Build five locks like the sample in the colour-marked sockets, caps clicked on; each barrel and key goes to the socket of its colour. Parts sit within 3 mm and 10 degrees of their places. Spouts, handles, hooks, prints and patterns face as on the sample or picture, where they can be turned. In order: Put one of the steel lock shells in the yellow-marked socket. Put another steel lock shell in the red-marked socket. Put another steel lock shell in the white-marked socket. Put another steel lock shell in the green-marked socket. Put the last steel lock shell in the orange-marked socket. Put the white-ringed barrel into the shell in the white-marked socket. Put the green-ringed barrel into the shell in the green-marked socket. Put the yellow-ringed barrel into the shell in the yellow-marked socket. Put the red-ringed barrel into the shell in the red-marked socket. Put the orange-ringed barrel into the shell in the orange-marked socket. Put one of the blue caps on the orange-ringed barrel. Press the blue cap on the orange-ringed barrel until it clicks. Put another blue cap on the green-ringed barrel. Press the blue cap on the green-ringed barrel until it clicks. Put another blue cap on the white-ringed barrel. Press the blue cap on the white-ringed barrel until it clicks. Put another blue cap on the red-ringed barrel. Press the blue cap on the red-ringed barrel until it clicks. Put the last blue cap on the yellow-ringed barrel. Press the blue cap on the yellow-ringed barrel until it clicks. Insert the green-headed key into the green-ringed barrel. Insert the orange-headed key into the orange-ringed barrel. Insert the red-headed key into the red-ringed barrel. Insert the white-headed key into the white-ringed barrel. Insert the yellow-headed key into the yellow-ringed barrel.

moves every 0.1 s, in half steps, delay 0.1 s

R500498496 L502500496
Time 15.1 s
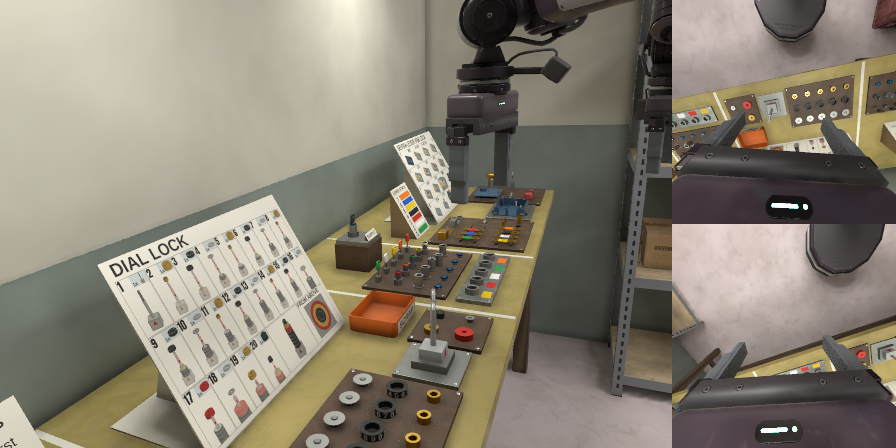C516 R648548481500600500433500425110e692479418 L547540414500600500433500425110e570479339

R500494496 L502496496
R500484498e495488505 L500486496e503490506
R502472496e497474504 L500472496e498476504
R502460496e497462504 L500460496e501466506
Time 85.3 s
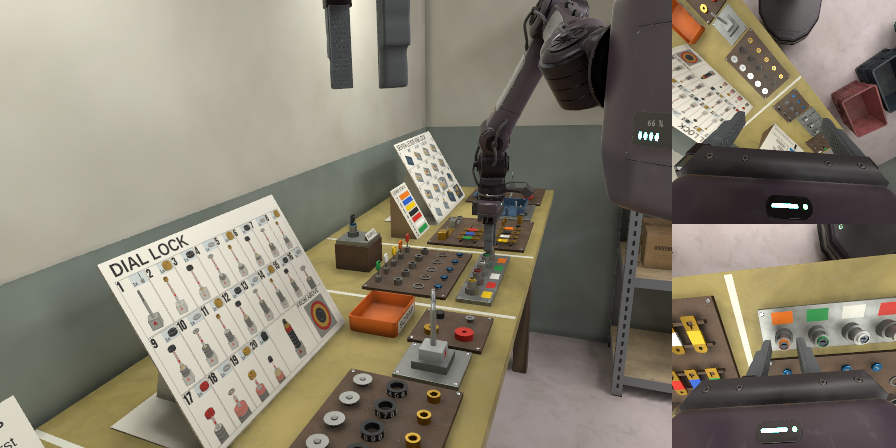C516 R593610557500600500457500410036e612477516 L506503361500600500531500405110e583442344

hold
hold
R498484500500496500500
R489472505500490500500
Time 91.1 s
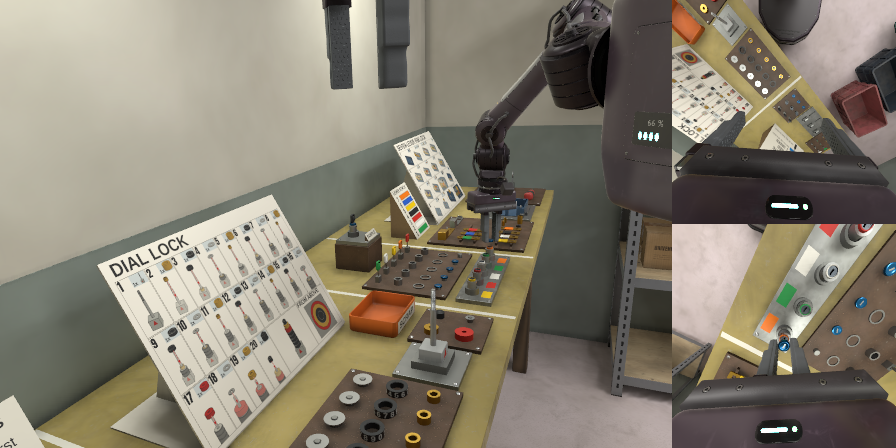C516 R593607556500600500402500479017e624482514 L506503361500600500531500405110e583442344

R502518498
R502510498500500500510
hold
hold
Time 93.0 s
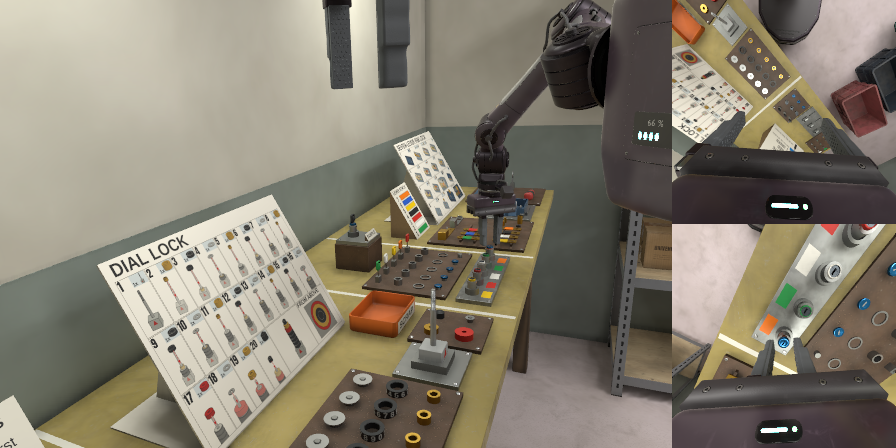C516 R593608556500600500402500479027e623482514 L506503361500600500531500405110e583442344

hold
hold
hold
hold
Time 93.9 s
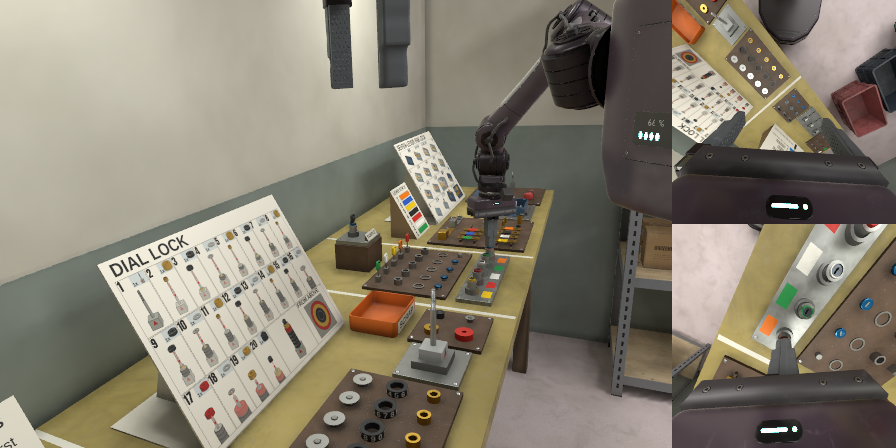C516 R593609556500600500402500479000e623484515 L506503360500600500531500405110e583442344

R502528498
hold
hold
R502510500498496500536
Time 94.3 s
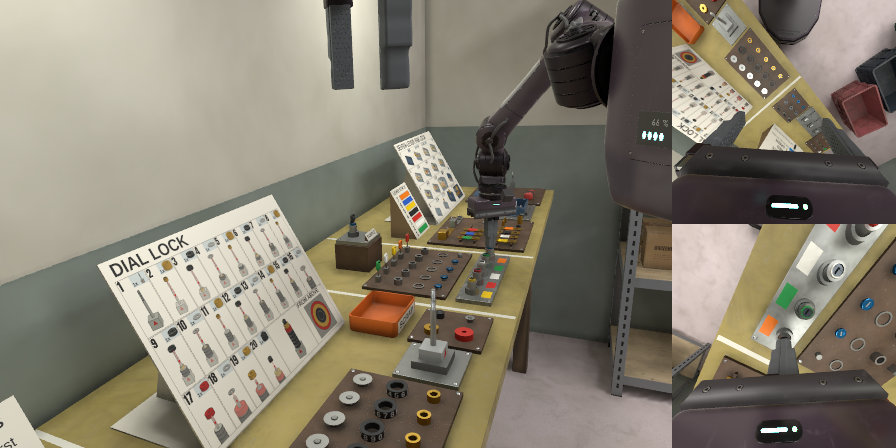C516 R593609556500600501402500479000e623484515 L507503360500600500531500405110e583442344

R500496498498490500500
R492486497500478500500
R481480494502470500500
R474482489500466500500
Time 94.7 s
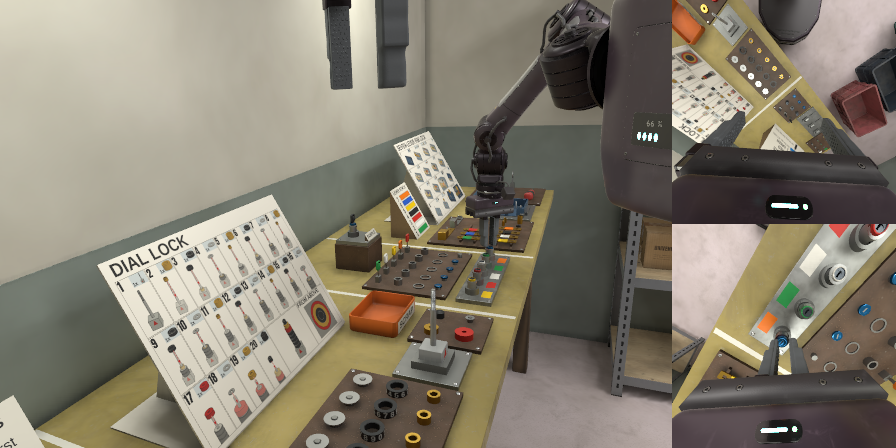C516 R591608557500600500406500465029e621481515 L506503362500600500531500405110e583443344

R469490490500464500500
R465500492500464500500
R465504494500466500500
R465504496500466500500
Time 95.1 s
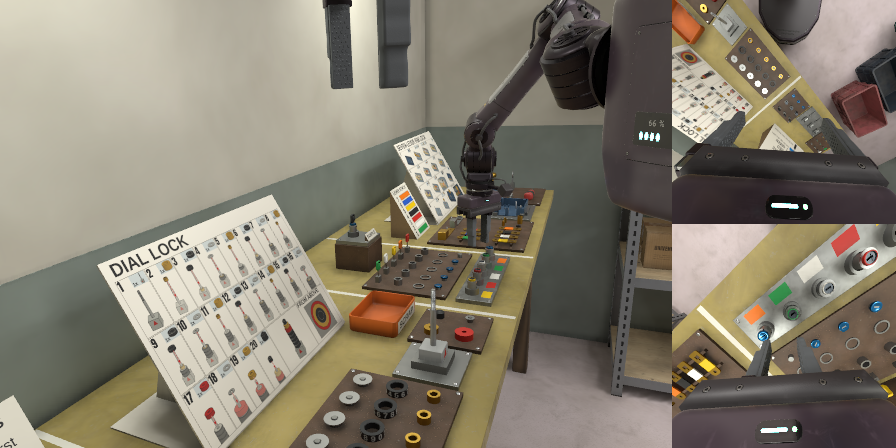C516 R583607554500600500419500441036e615480516 L506503361500600500531500405110e583442344

R467504494500466500500
R469506492500466502500
R469508492500466502500
R469512492500464500500
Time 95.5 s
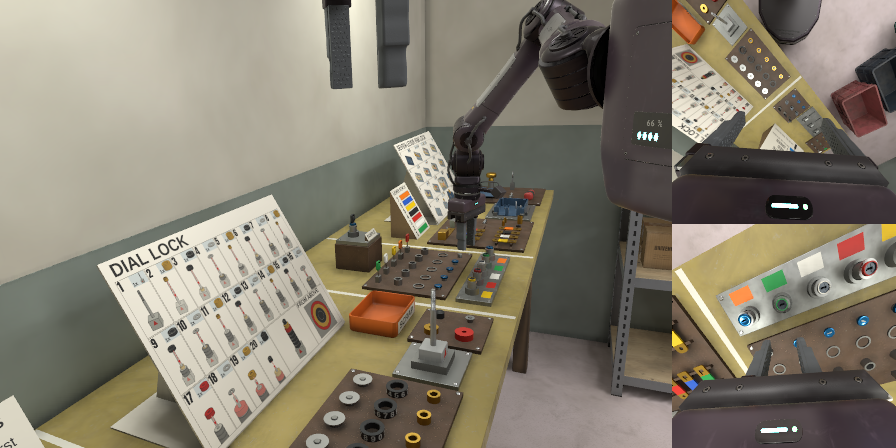C516 R575609553500600500438500422036e609480518 L506503361500600500531500405110e583442344

R471514493502466500500
R479516496502472500500
R488516497500480500500
R498510498500490500500
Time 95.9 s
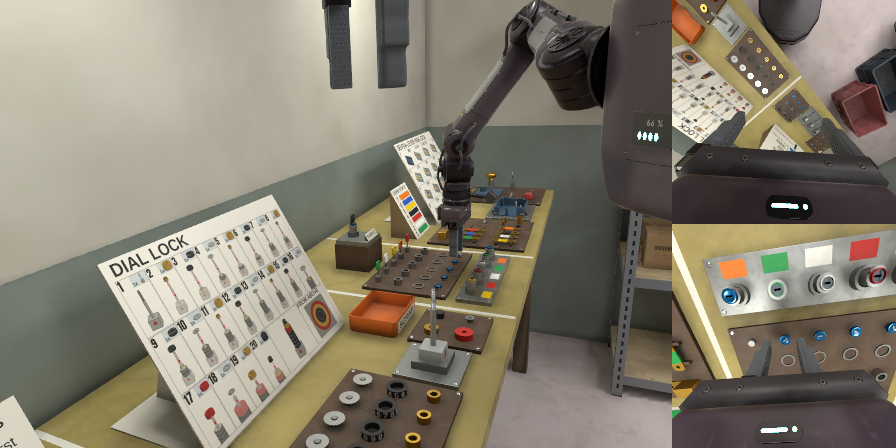C516 R569612552500600500457500410036e603482520 L506503361500600500531500405110e583442344

hold
R504498498
hold
R502500498
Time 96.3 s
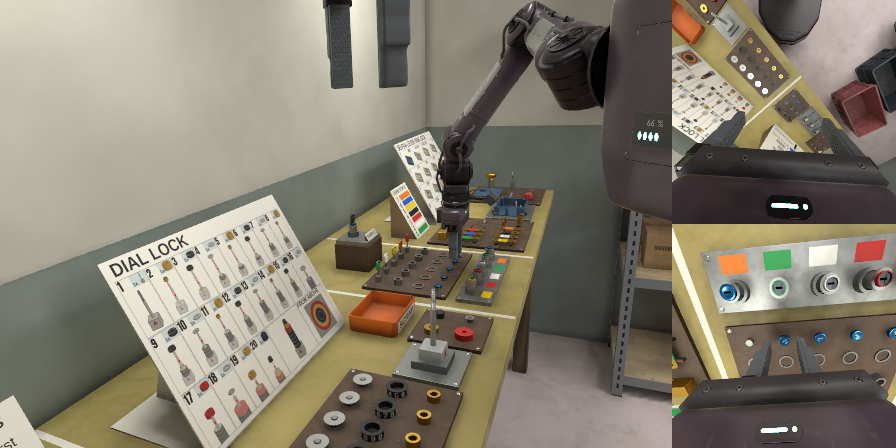C516 R570613552500600500458500409036e603482520 L506503361500600500531500405110e583442344

R502510498
R502518500
R502516500
R502512500
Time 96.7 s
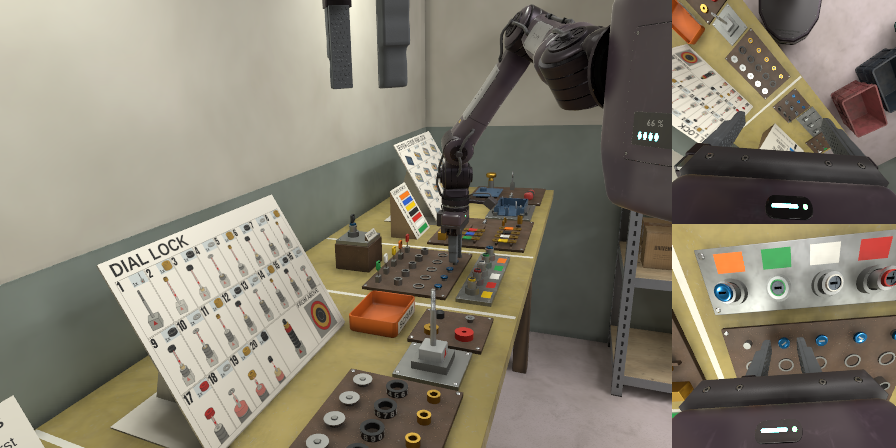C516 R570616552500600500458500409036e601484520 L506503361500600500531500405110e583442344

hold
hold
R504498498500500500464
hold
hold
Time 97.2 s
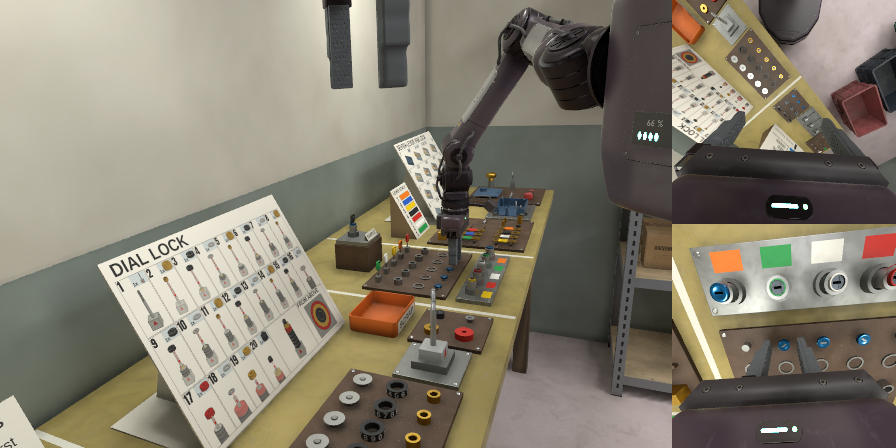C516 R570617552500600500458500409036e601485521 L506503361500600500531500405110e583442344

hold
hold
hold
hold
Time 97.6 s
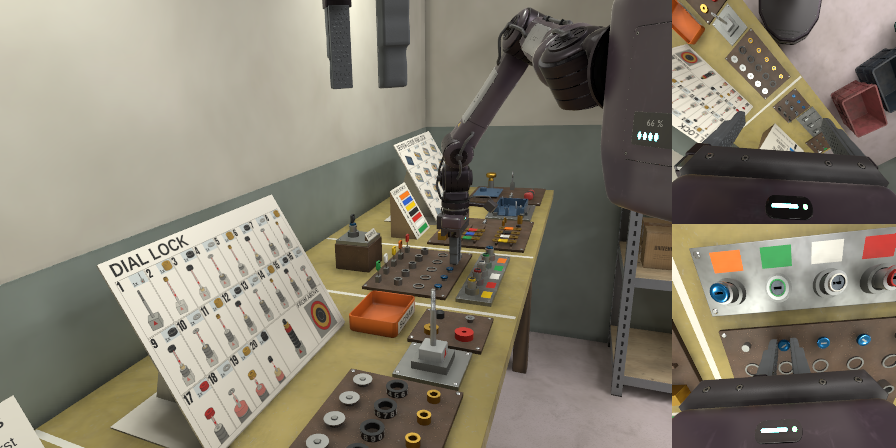C516 R570617552500600500458500409017e601485521 L506503361500600500531500405110e583442344

hold
R502494498
R504480498500508500500
R504464500500516500500
R508454497500524502500
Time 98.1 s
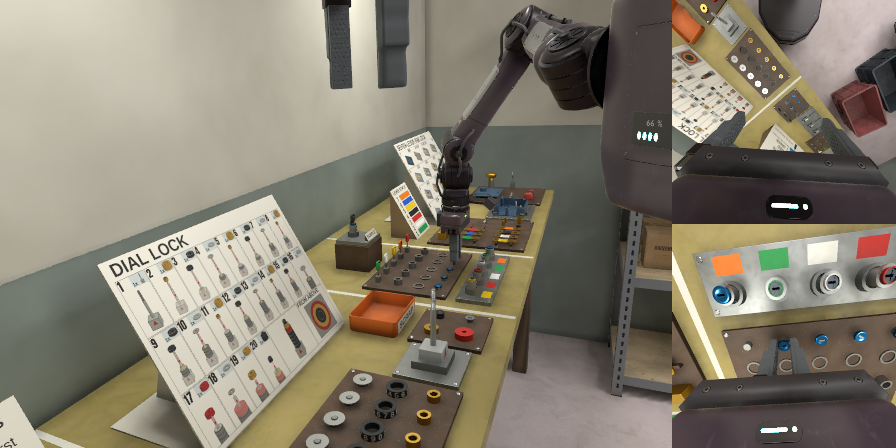C516 R570613552500600500452501412017e603482520 L506503361500600500531500405110e583442344

R513450492500530502500
R525456487500532500500e542482485
R534466482498532500500
R540480479498532500500
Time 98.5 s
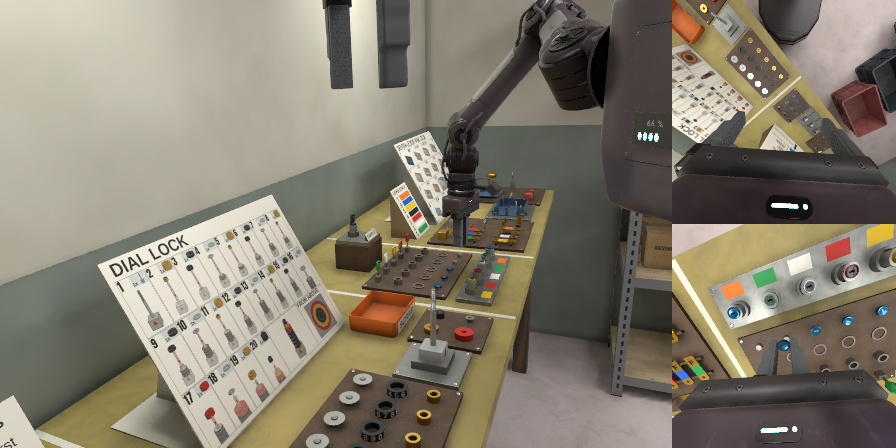C516 R574604550500600500433500426017e613477516 L506503361500600500531500405110e583442344

R546492478500532500500
R547500476500532500500
R546506476500530500500
R534510482500522500500
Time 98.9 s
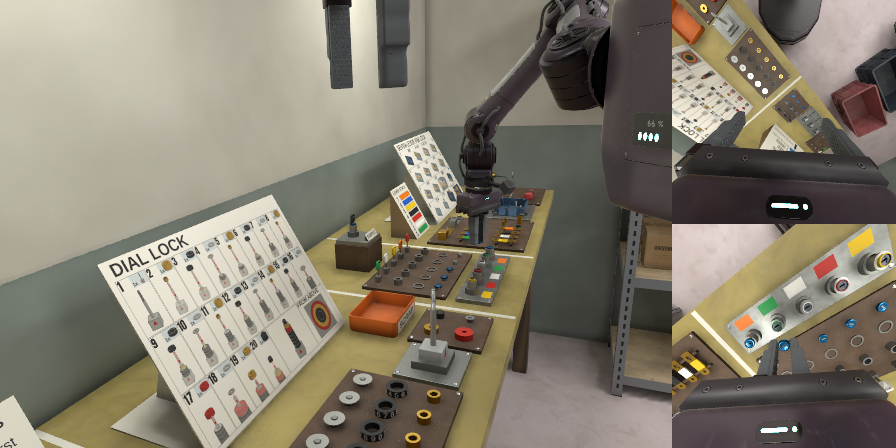C516 R584604545500600500417500445017e622476513 L506503361500600500531500405110e583442344

R519512490500514500500e500502502
R509508495e491500505
R504502500500502500500e494500503
hold
